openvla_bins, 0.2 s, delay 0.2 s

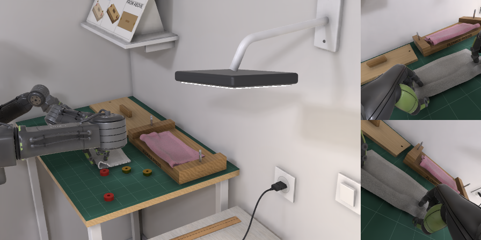R -274 133 1650, 9 90 43, 89 -27 38, 15, tips 15 26 124, 16 69 125, 7 43 70, -10 41 62, -21 40 56. L -358 71 1799, 26 96 10, -88 28 -38, 15, tips 15 -26 124, 16 -69 125, 7 -43 68, -10 -40 62, -21 -40 56. Base. Camera 805, -3 -91 -40

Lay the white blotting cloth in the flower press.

125 121 124 125 126 133 83 128 129 128 128 127 128 129 128 129 128 128 129 128 127 128 126 121 124 125 126 133 84 128 127 128 128 128 128 128 128 128 128 128 129 128 128 129 128 128 128
